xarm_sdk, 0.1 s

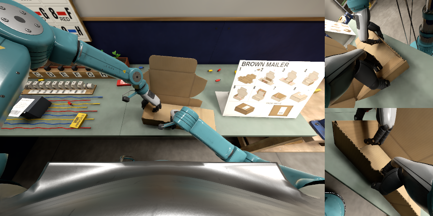R 335 -57 19, -16 4 -99, 99 0 -16, 0, tips 17 30 123, 21 42 122, 5 40 121. L 417 67 51, 3 21 -98, 16 96 21, 38, tips 17 -13 125, 21 -66 124, 4 -67 123. Base. Head 0 57. Camera 92 0 564, 54 0 -84, 0 -100 0
right.set_servo_cartesian([335.1, -57.5, 19.1, -170.5, -2.3, 89.9])
right.set_gripper_position(0)
right.move_thumb(16.6, 30.0, 122.9)
right.move_index(20.6, 41.7, 122.3)
right.move_middle(4.5, 40.4, 121.0)
left.set_servo_cartesian([416.6, 67.1, 50.5, 167.6, -0.1, 170.7])
left.set_gripper_position(338)
left.move_thumb(17.4, -13.2, 124.6)
left.move_index(20.8, -65.7, 123.7)
left.move_middle(4.3, -67.1, 123.3)
base.move(0.0, 0.0, 0.0)
head.move(0.1, 57.2)

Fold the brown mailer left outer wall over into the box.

right.set_servo_cartesian([332.2, -56.1, 9.7, -170.0, -2.0, 90.2])
right.move_thumb(19.9, 65.5, 106.7)
right.move_index(16.7, 21.1, 108.6)
right.move_middle(5.8, 35.1, 117.6)
left.set_servo_cartesian([421.1, 69.5, 34.2, 168.0, 0.0, 170.8])
left.set_gripper_position(228)
left.move_thumb(15.4, -26.9, 123.7)
left.move_index(20.9, -66.6, 124.7)
left.move_middle(4.4, -69.0, 125.2)
base.move(0.1, 0.0, 0.0)
